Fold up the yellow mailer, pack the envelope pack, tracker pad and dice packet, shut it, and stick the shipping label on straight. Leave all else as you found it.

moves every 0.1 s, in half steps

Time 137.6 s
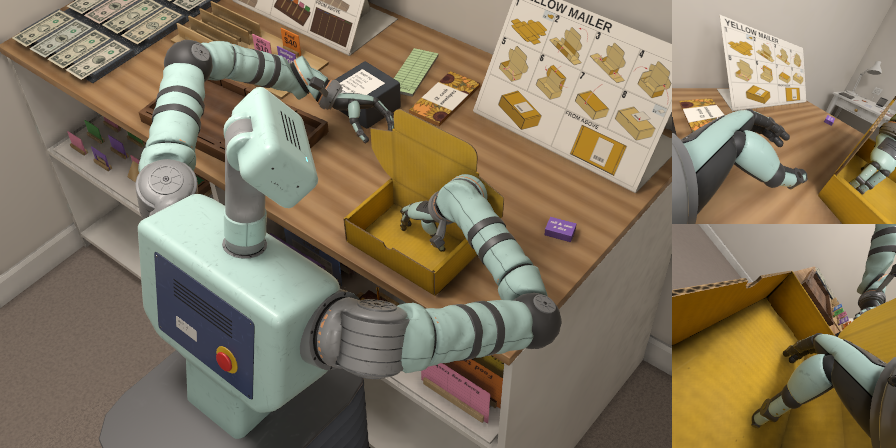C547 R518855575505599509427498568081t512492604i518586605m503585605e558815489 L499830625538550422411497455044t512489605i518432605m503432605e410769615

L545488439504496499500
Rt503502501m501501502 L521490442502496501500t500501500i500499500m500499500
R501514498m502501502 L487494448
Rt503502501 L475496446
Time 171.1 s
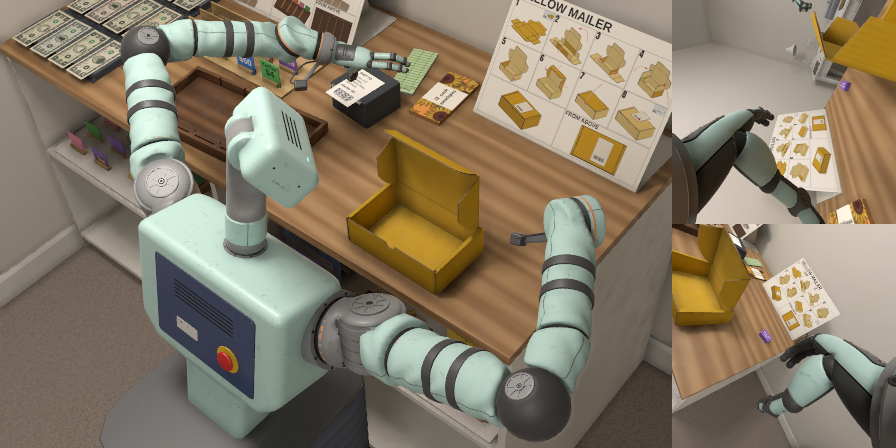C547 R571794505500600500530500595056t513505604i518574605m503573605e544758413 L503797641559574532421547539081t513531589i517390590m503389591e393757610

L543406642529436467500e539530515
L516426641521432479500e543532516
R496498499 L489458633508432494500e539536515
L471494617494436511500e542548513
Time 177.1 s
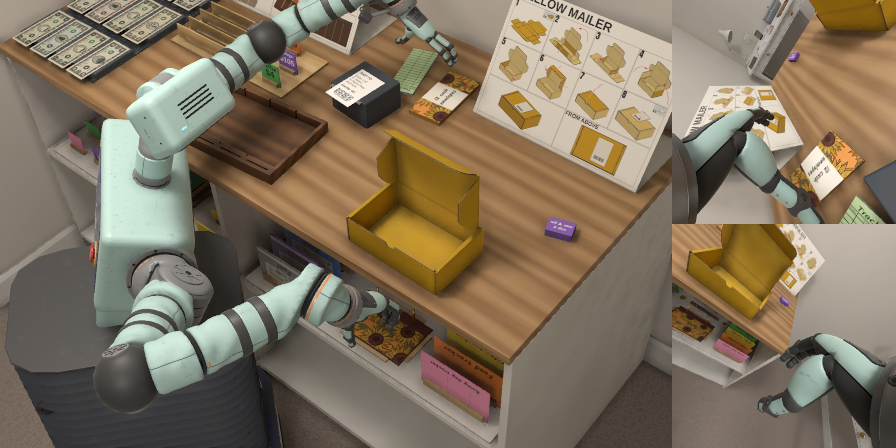C547 R492813484499600499583501556056t513505604i518574605m503573605e409767435 L525821678509599514422499562081t513531589i517390590m503389591e439804676

R494520500e493532517 L496516499501500498500e509548511
R492504499501500498500e492524512 L494498500e508530507
R494494498 L492490499e506510500
hold
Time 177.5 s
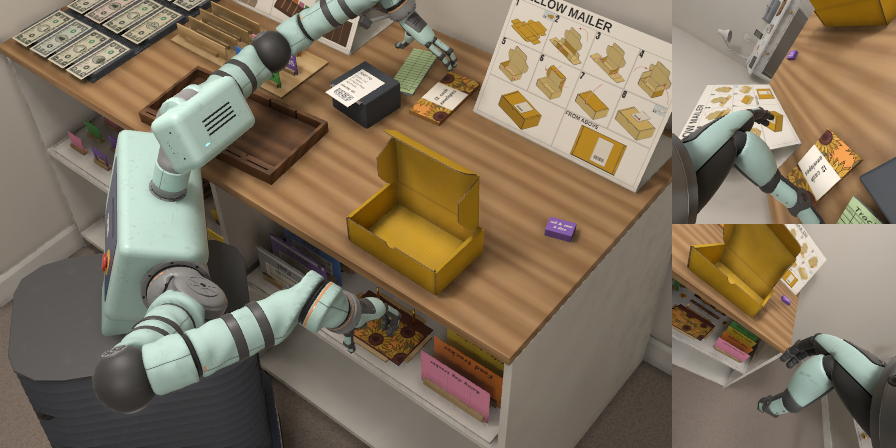C547 R491815485500600499583500556056t513505604i518574605m503573605e406772438 L525823678510598514421499562081t513531589i517390590m503389591e439811678

R496498499 L497498497
hold
hold
Le497490501
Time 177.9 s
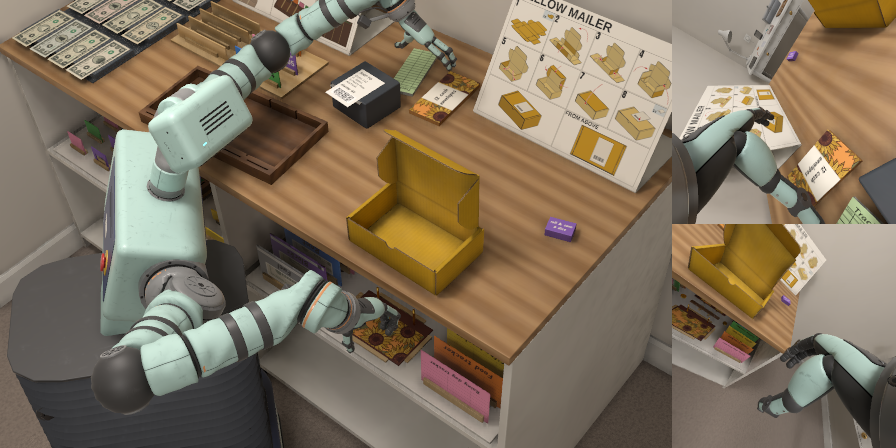C547 R491815484500600500583501556056t513505604i518574605m503573605e407772438 L525823678510598514422499562081t513531589i517390590m503389591e439811678

Le487474506
Le487466506
R496498499 Le486466504
Le491470501
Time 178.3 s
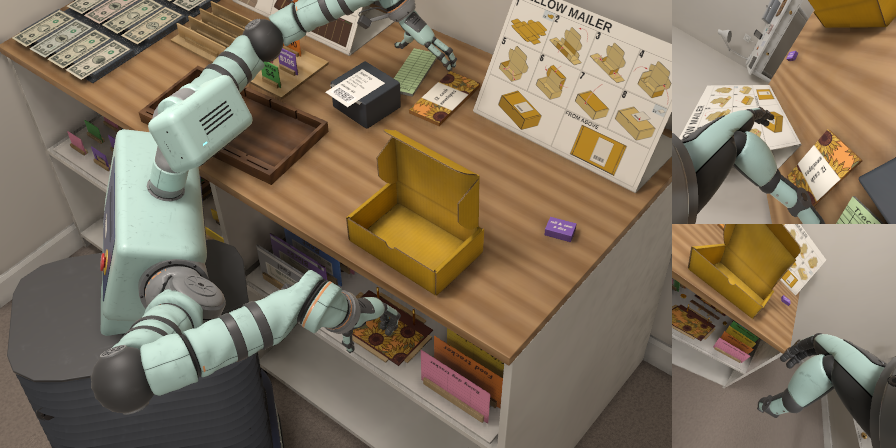C547 R491815484500600500583501556056t513505604i518574605m503573605e406772438 L525822677510598514422499562081t513531589i517390590m503389591e436803680

Le492468499
Le492466498
hold
Le501490496
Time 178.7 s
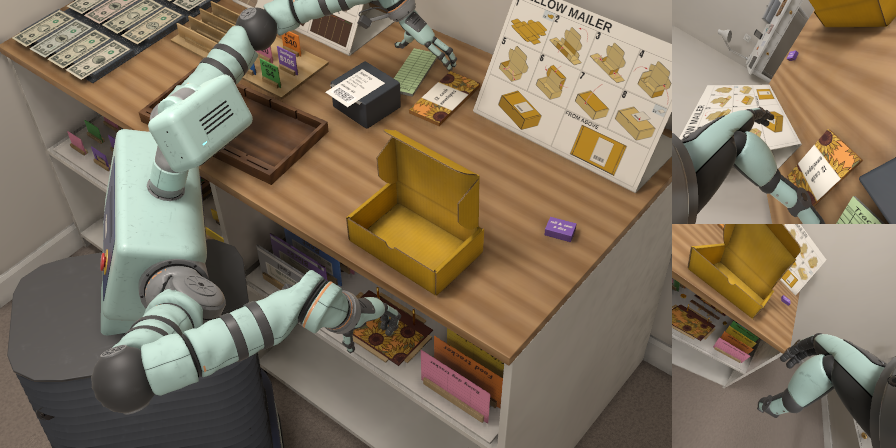C547 R491815484500600500583501556056t513505604i518574605m503573605e407771438 L525822678510598514422499562081t513531589i517390590m503389591e434797680

hold
hold
hold
L504514501t500499501i500501501m500502501
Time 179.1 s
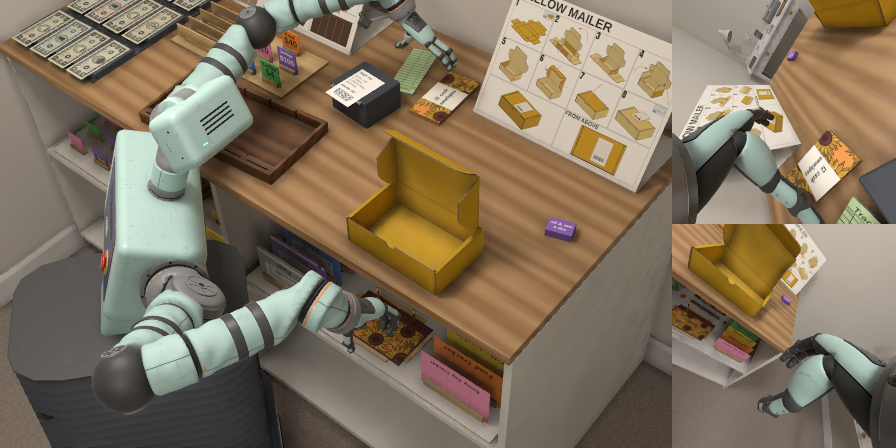C547 R491815484500600499583501556056t513505604i518574605m503573605e407772438 L525823678510598514422499562081t513531589i517390590m503389591e433796680

L510532501t500498502i500502502m500501501
L515538500t500493506i500506504m500504502
L515538500t500496504m500505504
L512538502499498497500i500505504
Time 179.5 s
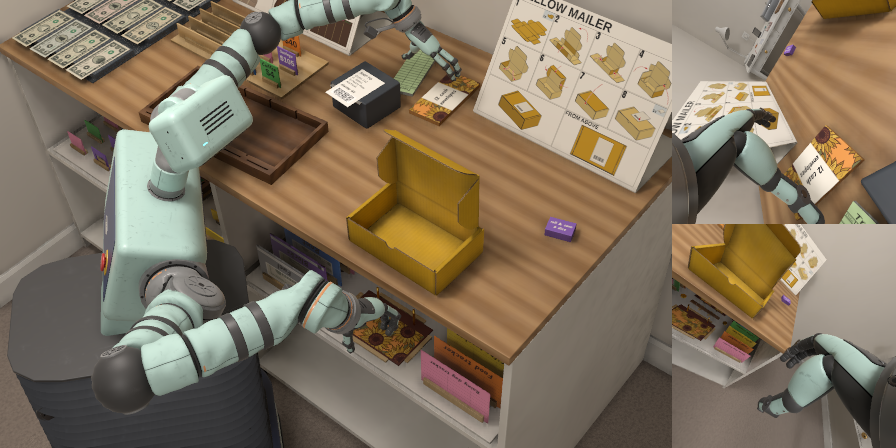C547 R491815484500600499583501556056t513505604i518574605m503573605e407772438 L528831678510599514422499562081t513526593i517395593m503393593e436800679

L512538502t500499501i500503503m500504504
L512538502i500503503m500505504
L513538500t500496503i501505504m500505504
L511546499t500493505i501506504m500505504
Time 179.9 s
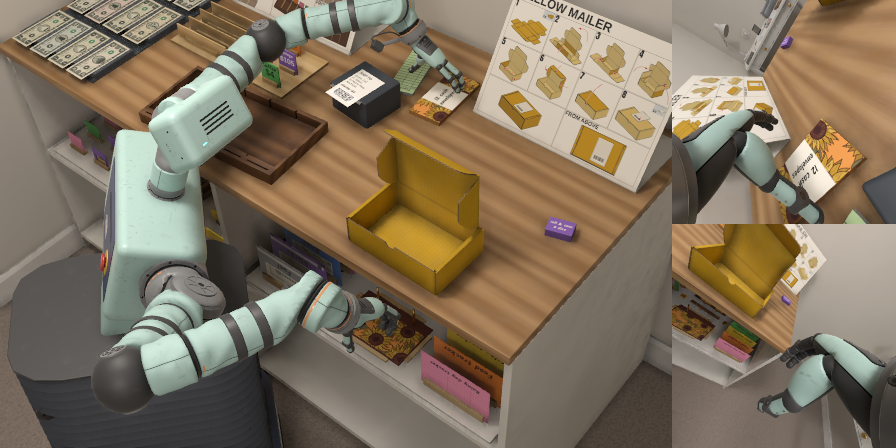C547 R491815484500600499583501556056t513505604i518574605m503573605e407772438 L531839679511599513421500561081t513525594i517398596m503398598e438805678

L508550501t500497502i500506503m500505503
L503546499t500498501i500504502
L498540499t500499500
L496536501t500498502
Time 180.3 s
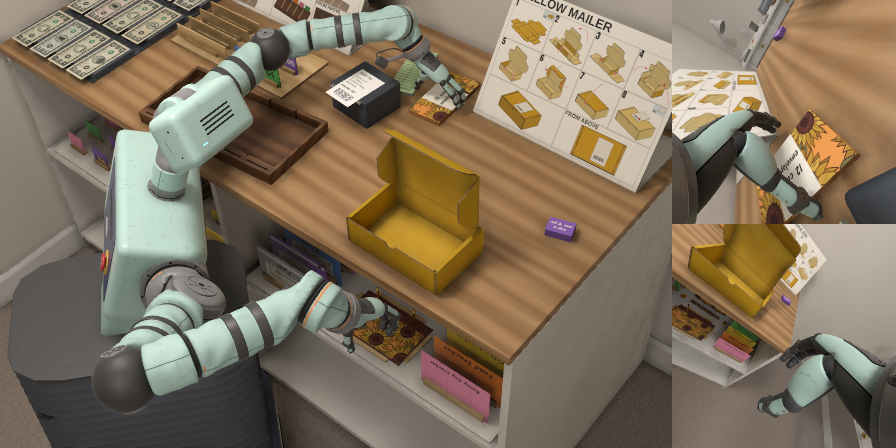C547 R491815484500600500583501556056t513505604i518574605m503573605e407772438 L533851679511599513421500561081t513520598i518404600m503403601e439810678

L498530499t500496502i500501501m500502501
L498518499t500492503i500506502m500504501
Lt500499500i500499500m501500500
Li500498500m500499500
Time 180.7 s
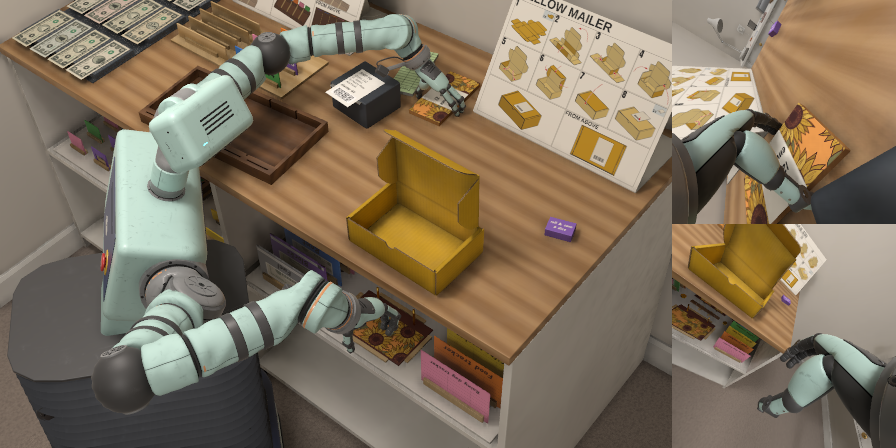C547 R491815484500600499583501556056t513505604i518574605m503573605e407772438 L533856679511598514421500561081t513515600i518406601m504405602e439812678

Lt500501500i500499500m500501501
Lt500494504i500508504m500508504
Lt500489505i500513504m500512503
Lt500488504i500511503m500511502
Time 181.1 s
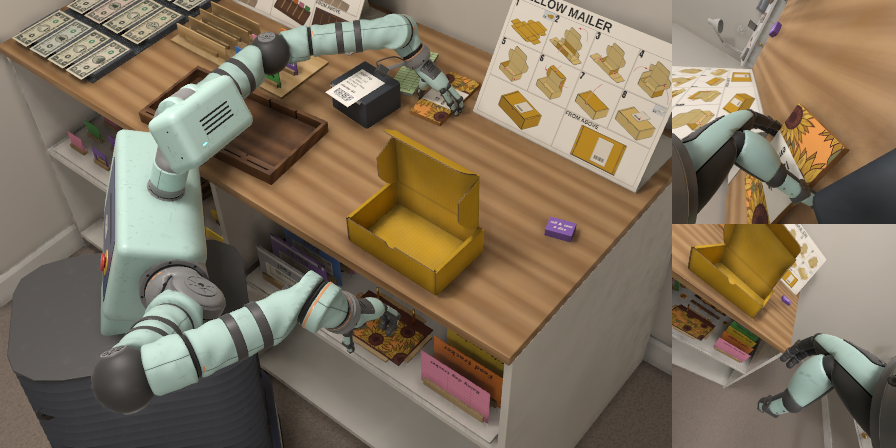C547 R491815484500600500583501556056t513505604i518574605m503573605e407772438 L533856679511598513421500561081t513511603i518413604m503412605e439812678

Lt500495501i500503501m500501500
Lt500486502i500508502m500500501
Lt500476503i499515504m500504501
Lt500475502i499518504m500507501
